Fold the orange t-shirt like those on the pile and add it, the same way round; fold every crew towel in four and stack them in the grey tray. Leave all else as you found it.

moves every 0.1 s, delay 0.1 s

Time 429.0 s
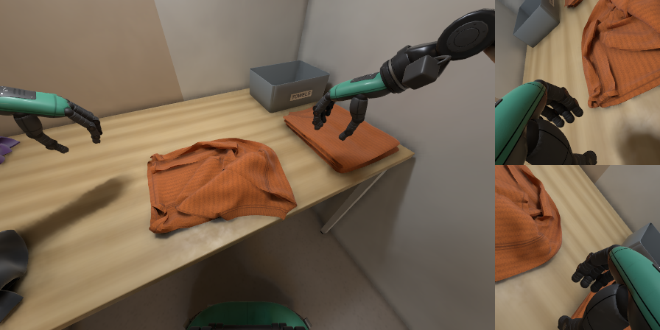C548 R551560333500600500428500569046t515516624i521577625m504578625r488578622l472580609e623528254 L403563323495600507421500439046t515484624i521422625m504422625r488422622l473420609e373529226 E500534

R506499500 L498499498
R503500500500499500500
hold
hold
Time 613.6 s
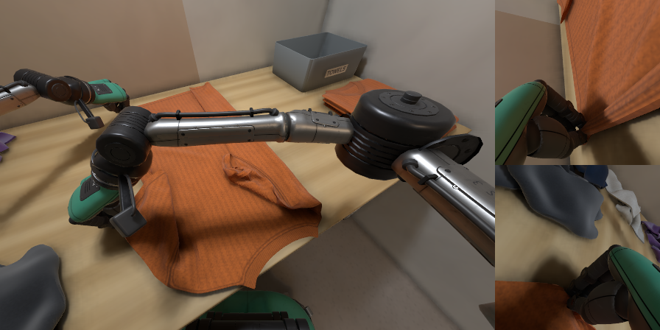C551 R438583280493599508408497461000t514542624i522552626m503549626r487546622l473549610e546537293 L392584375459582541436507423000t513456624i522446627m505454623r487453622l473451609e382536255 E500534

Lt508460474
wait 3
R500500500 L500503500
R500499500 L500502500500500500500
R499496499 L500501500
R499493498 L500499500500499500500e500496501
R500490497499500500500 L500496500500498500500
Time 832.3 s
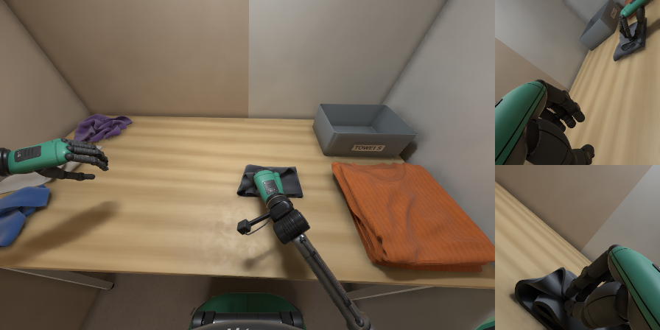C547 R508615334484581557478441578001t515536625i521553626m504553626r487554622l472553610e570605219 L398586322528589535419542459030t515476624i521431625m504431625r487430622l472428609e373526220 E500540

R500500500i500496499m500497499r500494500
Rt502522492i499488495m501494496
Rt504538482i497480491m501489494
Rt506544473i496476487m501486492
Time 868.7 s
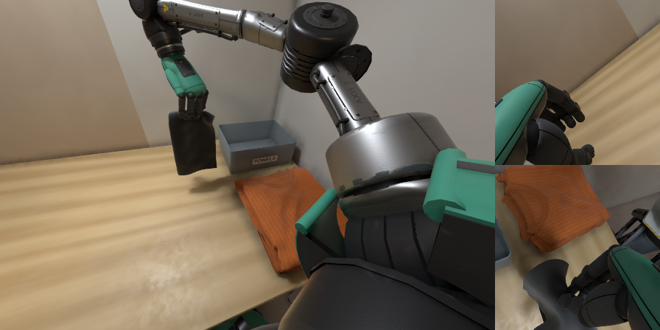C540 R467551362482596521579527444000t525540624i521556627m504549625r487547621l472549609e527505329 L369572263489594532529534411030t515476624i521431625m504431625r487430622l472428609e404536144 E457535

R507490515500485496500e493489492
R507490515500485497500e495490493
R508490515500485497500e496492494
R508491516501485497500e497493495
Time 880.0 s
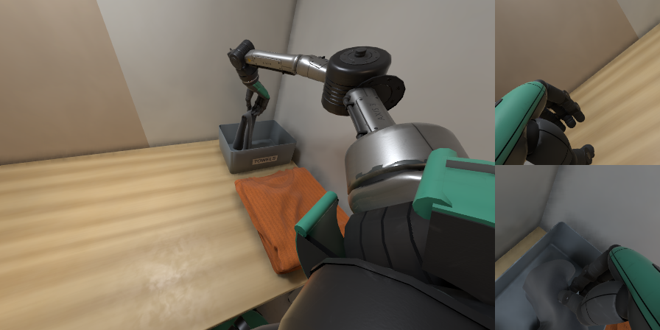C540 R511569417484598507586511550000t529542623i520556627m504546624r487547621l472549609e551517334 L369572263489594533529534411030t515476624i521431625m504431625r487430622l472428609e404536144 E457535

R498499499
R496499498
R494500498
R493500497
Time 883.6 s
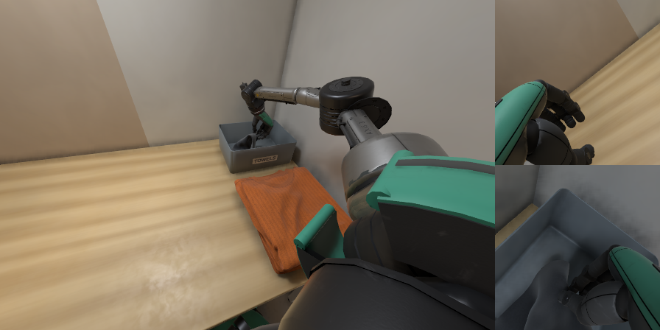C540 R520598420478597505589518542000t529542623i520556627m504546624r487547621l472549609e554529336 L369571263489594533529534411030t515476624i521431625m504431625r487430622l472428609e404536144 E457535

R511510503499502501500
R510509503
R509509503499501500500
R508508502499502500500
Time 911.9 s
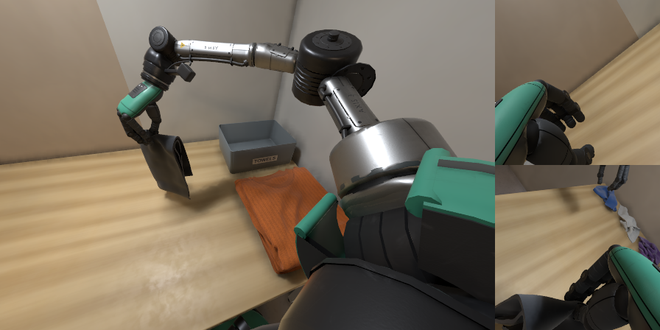C540 R442564341500600501428500431001t502534623i521546624m504554629r487552624l472549610e535513333 L369571263489594533529534411030t515476624i521431625m504431625r487430622l472428609e404536144 E457535

hold
hold
E503501
E520502
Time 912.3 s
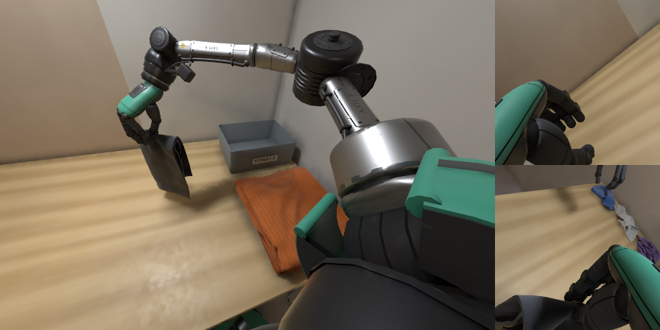C540 R442564341500600500427500431001t502534623i521546624m504554629r487552624l472549610e536513333 L369571263489594533529534411030t515476624i521431625m504431625r487430622l472428609e404536144 E457535

E550504
E586507
E614509
E626510
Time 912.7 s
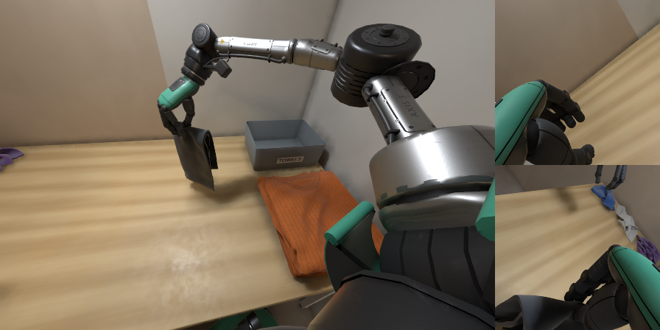C542 R467563351500600500415500448001t502534623i521546624m504554629r487552624l472549610e557512324 L379571290496594534510534407030t515476624i521431625m504431625r487430622l472428609e388536167 E469536

E619510
E594508
E559505
hold
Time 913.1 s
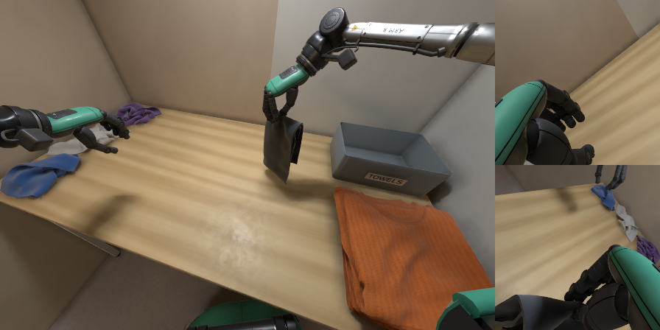C546 R522562355500600500401500488001t502534623i521546624m504554629r487552624l472549610e592511292 L417570336511594532470534411030t515476624i521431625m504431625r487430622l472428609e373535220 E494539

hold
hold
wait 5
B499501499
B495504497
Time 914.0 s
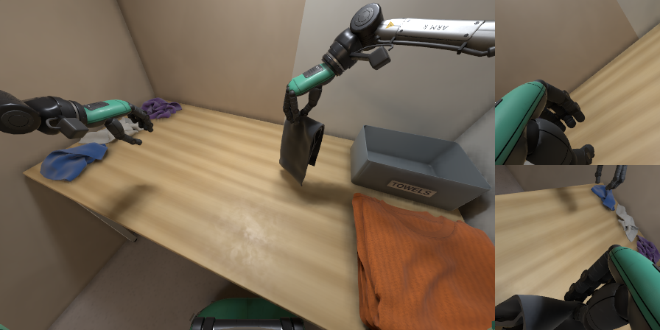C546 R535562352500600500400500499001t502534623i521545624m504554629r487552624l472549610e598511282 L428569344514594531461534415030t515476624i521431625m504431625r487430622l472428609e373534233 E500539

R500499499500501500500 B489509493
R499498498 B483514489
B478518485
B473522483
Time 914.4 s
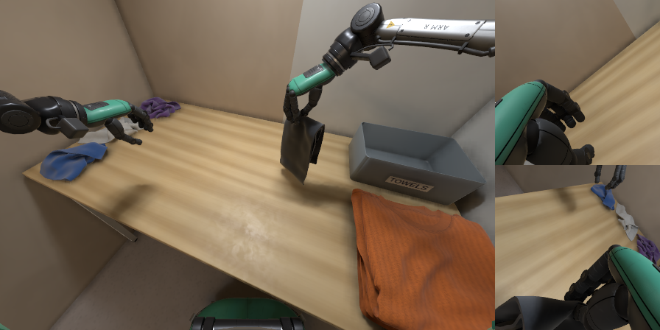C546 R535562352500600500400500499001t502534623i521545624m504554629r487552624l472549610e598511281 L428570344514594531461534415030t515476624i521431625m504431625r487430622l472428609e372534233 E500539

B469526480
B466529477
B462532474
B459535472
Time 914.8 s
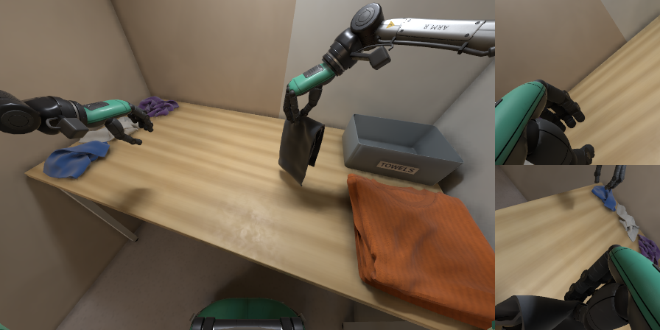C546 R535562352500600500400500499001t502534623i521545624m504554629r487552624l472549610e597511279 L428569344514594531461534415030t515476624i521431625m504431625r487430622l472428609e371534232 E500539

B457537471
B456538470
B455539470
B455539469
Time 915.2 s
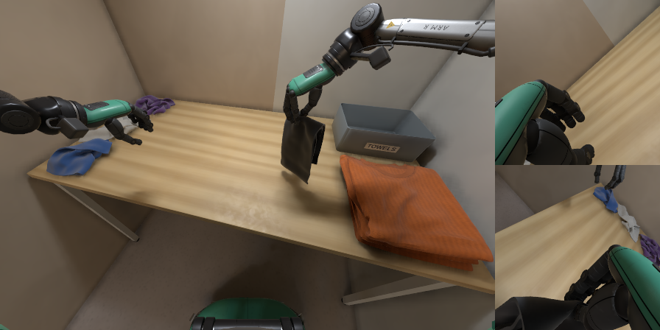C546 R535561352500600500400500499000t501534623i521545624m504554629r487552624l472549610e598511282 L428569344514594531461534415030t515476624i521431625m504431625r487430622l472428609e373534233 E500539

B456538470
B457536471
B459535473
B462532475
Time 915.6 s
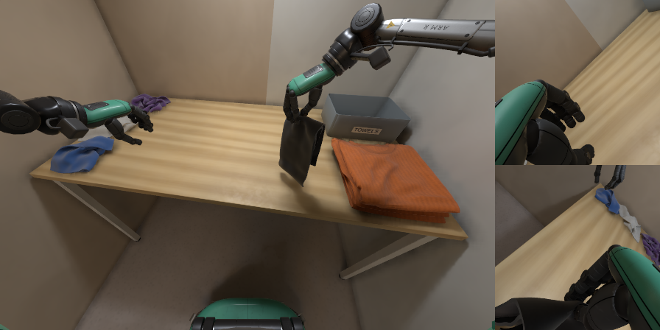C546 R535561352500600500400500499000t501534623i521544624m504554629r487553624l472549610e598511283 L428569344514594531461534415030t515476624i521431625m504431625r487430622l472428609e373534234 E500539

B466529477
B469525479
B474522482
B479518486
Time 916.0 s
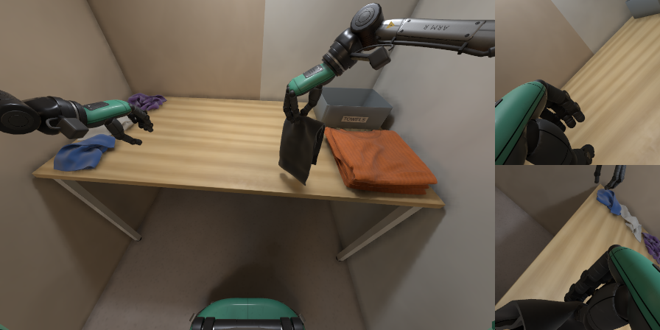C546 R535561352500600500400500499000t500534623i521544623m504554629r487553624l472549610e599511283 L428569344514594531461534415030t515476624i521431625m504431625r487430622l472428609e373534234 E500539

B484514490
B489509493
hold
hold
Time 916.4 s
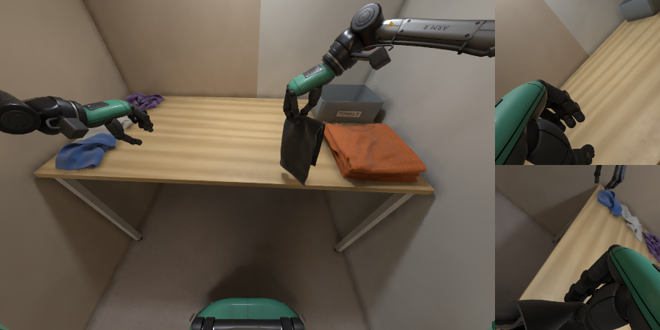C546 R535561352500600501400500499000t500534623i521544623m504554629r487553624l472549610e599511283 L428569344514594531461534415030t515476624i521431625m504431625r487430622l472428609e374534234 E500539

hold
hold
hold
hold
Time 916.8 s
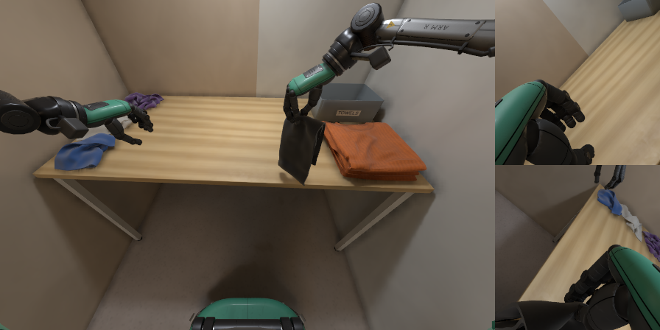C546 R535562352500600500400500499000t500534623i521544623m504554629r487553624l472549610e598511282 L428569344514594531461534415030t515476624i521431625m504431625r487430622l472428609e373534233 E500539

hold
hold
hold
hold
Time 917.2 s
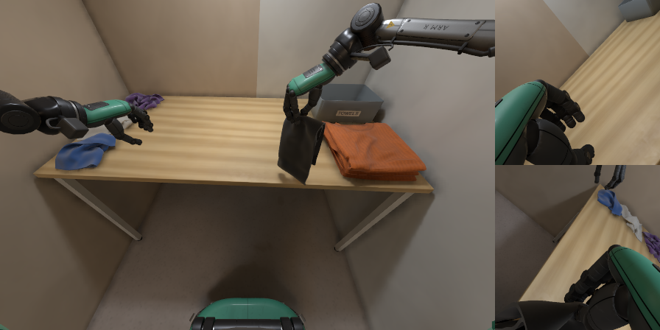C546 R535562352500600500400500499000t500534623i521544623m504554629r487553624l472549610e598511282 L428569344514594531461534415030t515476624i521431625m504431625r487430622l472428609e373534233 E500539

hold
hold
hold
hold
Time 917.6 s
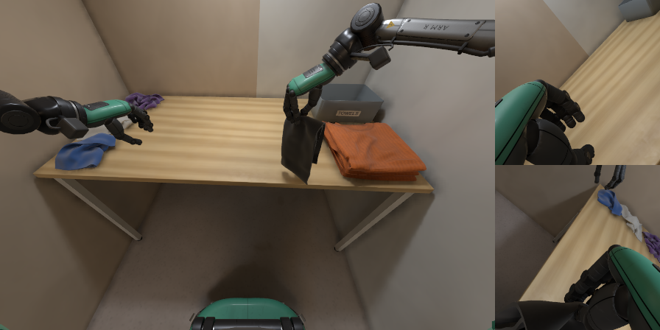C546 R535562352500600500400500499000t500534623i521544623m504554629r487553624l472549610e598511282 L428569344514594531461534415030t515476624i521431625m504431625r487430622l472428609e373534233 E500539

hold
hold
hold
hold
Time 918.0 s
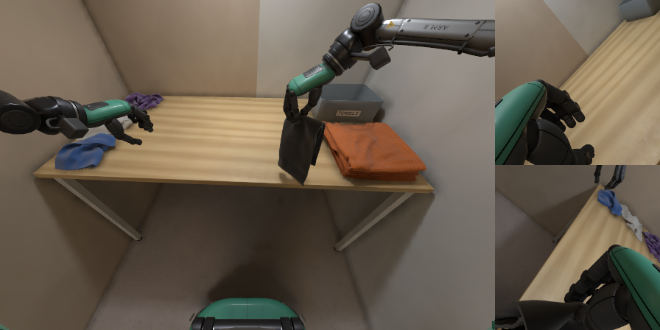C546 R535562352500600500400500499000t500534623i521544623m504554629r487553624l472549610e598511282 L428569344514594531461534415030t515476624i521431625m504431625r487430622l472428609e373534233 E500539

hold
hold
hold
hold
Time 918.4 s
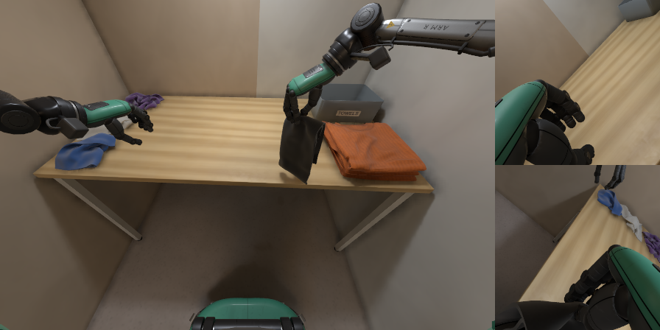C546 R535562352500600500400500499000t500534623i521544623m504554629r487553624l472549610e598511282 L428569344514594531461534415030t515476624i521431625m504431625r487430622l472428609e373534233 E500539

hold
hold
hold
hold
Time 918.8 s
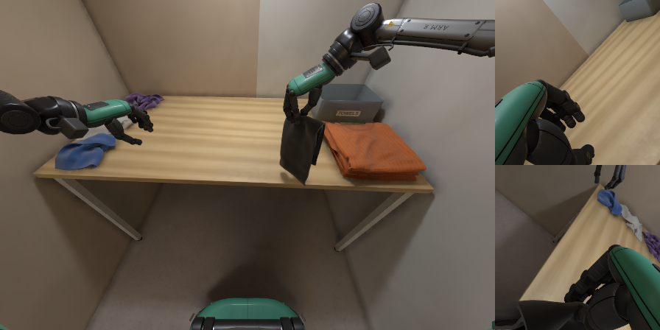C546 R535562352500600500400500499000t500534623i521544623m504554629r487553624l472549610e598511282 L428569344514594531461534415030t515476624i521431625m504431625r487430622l472428609e373534233 E500539

hold
hold
hold
hold
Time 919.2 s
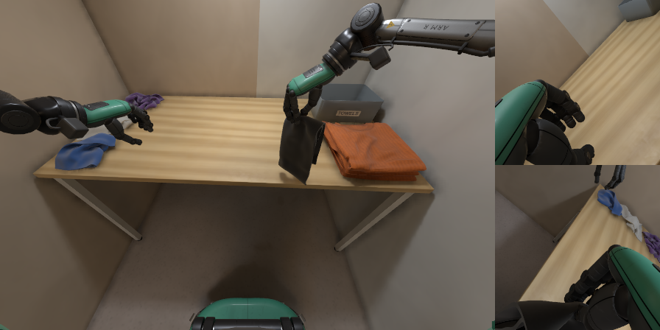C546 R535562352500600500400500499000t500534623i521544623m504554629r487553624l472549610e598511282 L428569344514594531461534415030t515476624i521431625m504431625r487430622l472428609e373534233 E500539

hold
hold
hold
hold
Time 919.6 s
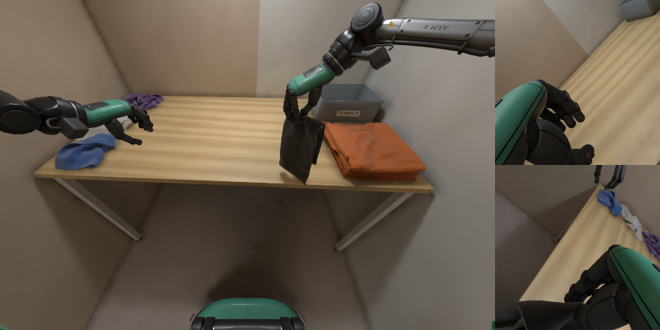C546 R535562352500600500400500499000t500534623i521544623m504554629r487553624l472549610e598511282 L428569344514594531461534415030t515476624i521431625m504431625r487430622l472428609e373534233 E500539

hold
hold
R500499500500501501500
R499499501500502502500
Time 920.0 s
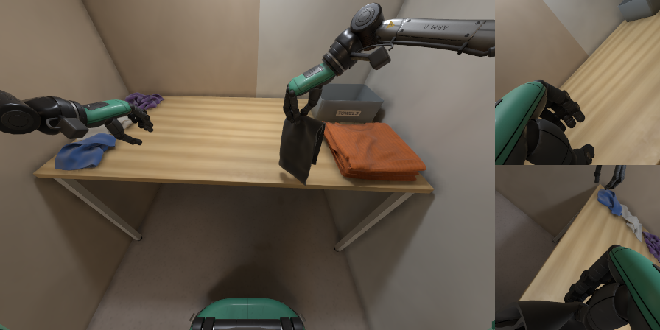C546 R535562352500600500400500499000t500534623i521544623m504554629r487553624l472549610e598511282 L428569344514594531461534415030t515476624i521431625m504431625r487430622l472428609e373534233 E500539

R499500501501503503500
R499500501501504504500
R500499501501504506500
R499499501501505507500
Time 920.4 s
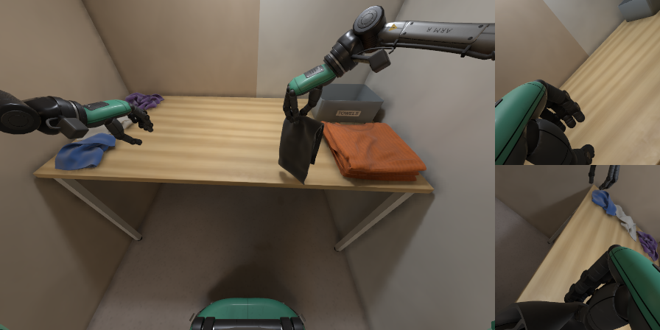C546 R534562352496600501400496503000t500534623i521544623m504554629r487553624l472549610e600512281 L428569344514594531461534415030t515476624i521431625m504431625r487430622l472428609e373534233 E500539

R499500502501506508500
R498501502501507509500
R498501502502508510500
R498500502502509511500
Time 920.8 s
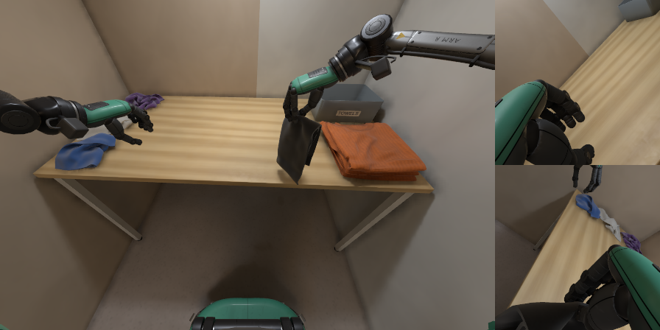C546 R533562353485599503402485511000t500534622i521544623m504554629r487553624l472549610e604515279 L428569344514594531461534415030t515476624i521431625m504431625r487430622l472428609e373534233 E500539

R499500501502510512500
R499501500502511513500
R498502500502512514500
R497502499503513513500t521545477
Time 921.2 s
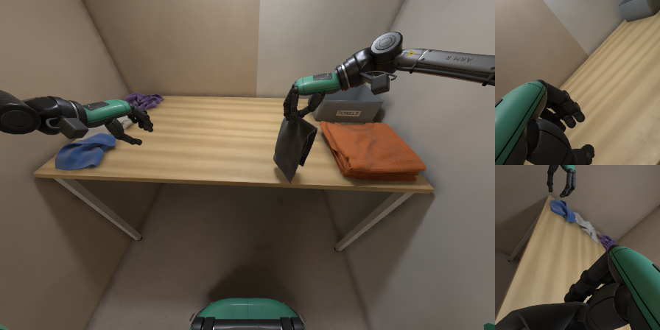C546 R532562354472596508407471522000t499535622i521543623m504554629r487553624l472549610e610519275 L428569344514594531461534415030t515476624i521431625m504431625r487430622l472428609e373534233 E500539

R498502498505514511500
R498502496506515510500i497481489
R498502495505515509500m502480488
R497502494505515509500
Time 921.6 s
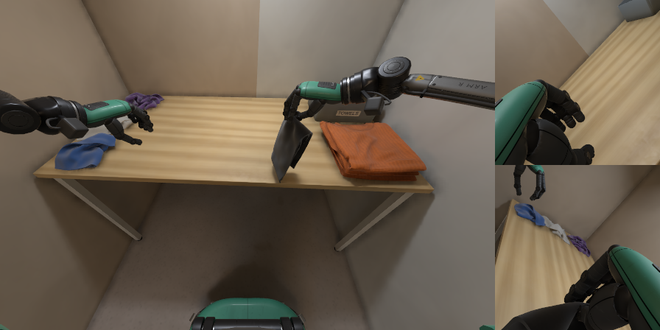C546 R530562354459589520419454536000t498535622i521543623m504554629r487554624l472549610e617523267 L428569344514594531461534415030t515476624i521431625m504431625r487430622l472428609e373534233 E500539

R497502494505516509500
R497503494506516509500
R496502494505515508500
R495502493503515505500
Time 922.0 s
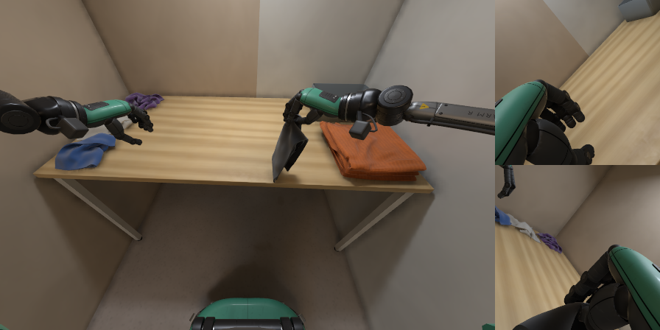C546 R529563352454580538437440550000t497535622i521542622m503554629r487555625l472549610e621525261 L428569344514594531461534415030t515476624i521431625m504431625r487430622l472428609e373534233 E500539

R495500494500515501500e490460501
R496499495498516499500e487459503
R497501495496518498500e486467505
R497501494496519497500e486472506
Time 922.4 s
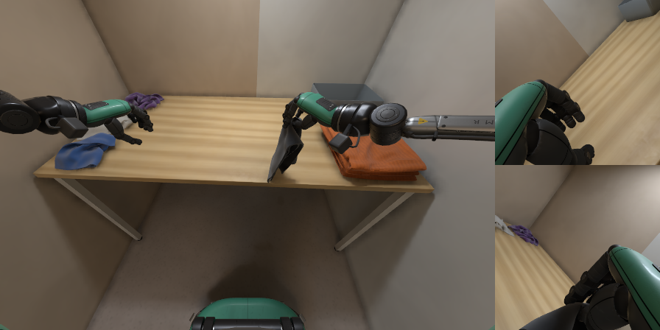C546 R528563350458578547450437559000t497535621i520541622m503554629r487555625l472549610e618513260 L428569344514594531461534415030t515476624i521431625m504431625r487430622l472428609e373534233 E500539

R497502492496519497500e484478509
R496502492496518497500e484482511
R495501492496518498500e484486513
R494501492496518498500e484491516
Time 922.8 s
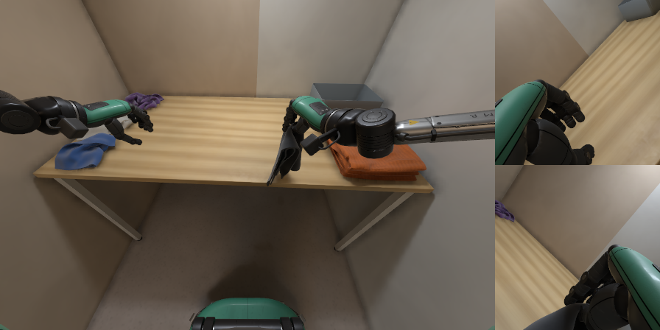C546 R527565348476582552468443575000t496535621i520541622m503554629r487555625l472549610e613504263 L428569344514594531461534415030t515476624i521431625m504431625r487430622l472428609e373534233 E500539

R494502492496518498500e483496519
R495502492495518498500e483497519
R495503491494517499500e483499519
R495504491493517500500e483503520
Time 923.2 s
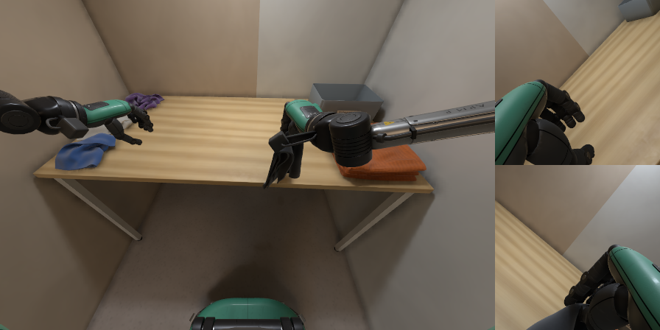C546 R526566344491585551487448584000t495535621i520540622m503553628r487555625l471549610e606502270 L428569344514594531461534415030t515476624i521431625m504431625r487430622l472428609e373534233 E500539

R495504491493518500500
R496506491493518500500
R496507492493517500500
R496509493493516500500i498486491
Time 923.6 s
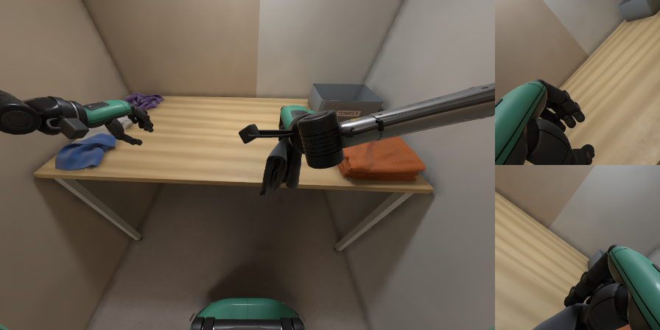C546 R525568340503590543508457590000t495535621i520539621m503553628r487555625l471549610e598502278 L428570344514594531461534415030t515476624i521431625m504431625r487430622l472428609e373534233 E500539

R497509494493516501500
R498510496494515502500
R499512497494513502500e483503511
R499514498495511502500e484504510
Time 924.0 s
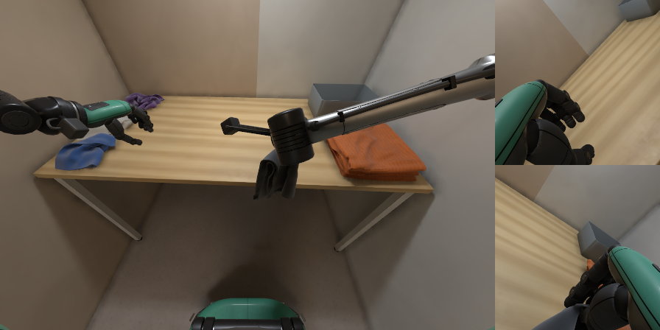C546 R524572337510594533529465589000t494535621i520538621m503552628r487555625l471549610e589502284 L428570344514594531461534415030t515476624i521431625m504431625r487430622l472428609e373534233 E500539

R499513499496510502500m502482490
R499512499496509501500
R500511499496508501500
R500509499497506501500
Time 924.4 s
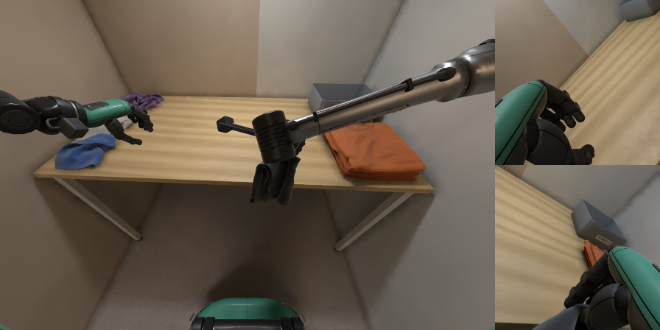C546 R524578336512596526542472586000t494535621i520538620m503552628r487555625l471549610e584504288 L428569344514594531461534415030t515476624i521431625m504431625r487430622l472428609e373534233 E500539

R500508499498505501500
R500505500498504500500
R500503500t526545478
R500501500499501500500
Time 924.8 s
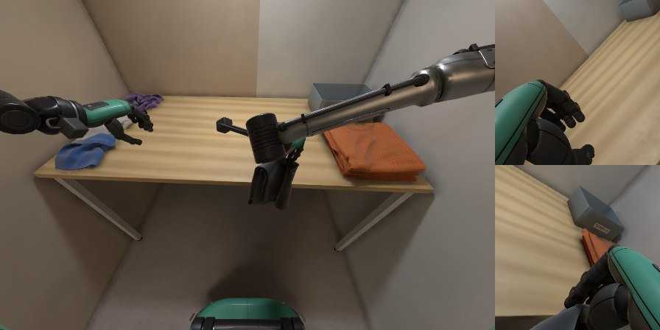C546 R524581336513597521549475584000t494535621i520537620m503552627r487555625l471549610e582506290 L428569344514594531461534415030t515476624i521431625m504431625r487430622l472428609e373534233 E500539

hold
hold
hold
hold
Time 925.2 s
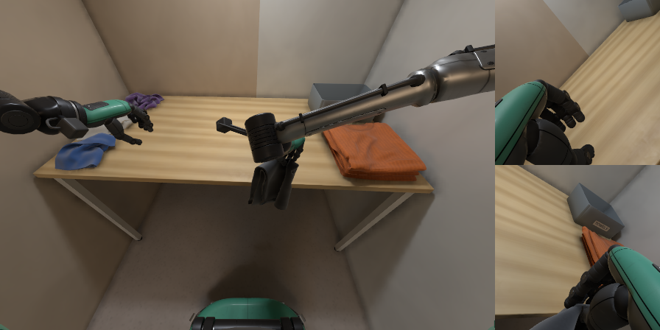C546 R524582336513597520550476583000t494535621i520537620m503552627r487555625l471549610e582506290 L428569344514594531461534415030t515476624i521431625m504431625r487430622l472428609e373534233 E500539

hold
hold
hold
hold
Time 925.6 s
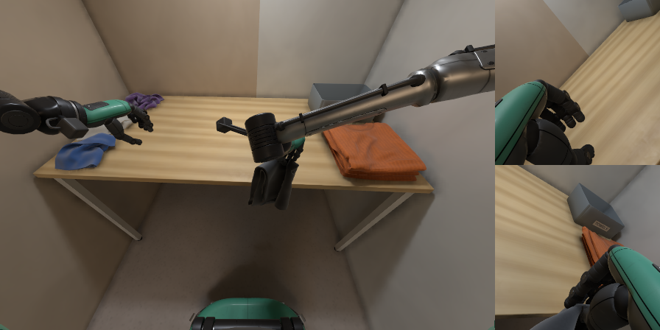C546 R524582336513597520550476583000t494535621i520537620m503552627r487555625l471549610e582506290 L428569344514594531461534415030t515476624i521431625m504431625r487430622l472428609e373534233 E500539

hold
hold
hold
R500500500
R500501501
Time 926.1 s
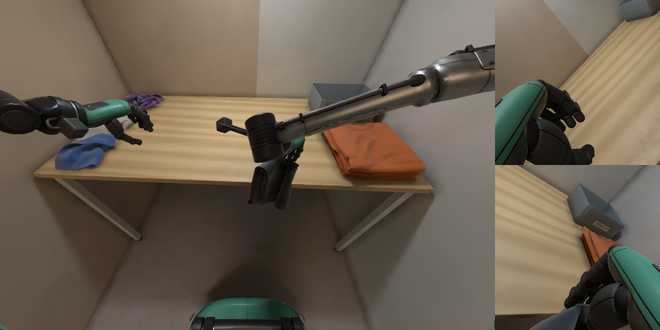C546 R524582336513597520550476583000t494535621i520537620m503552627r487555625l471549610e582506290 L428569344514594531461534415030t515476624i521431625m504431625r487430622l472428609e373534233 E500539

R500503503
R501505504499500501500
R501506506498500502500
R501507508
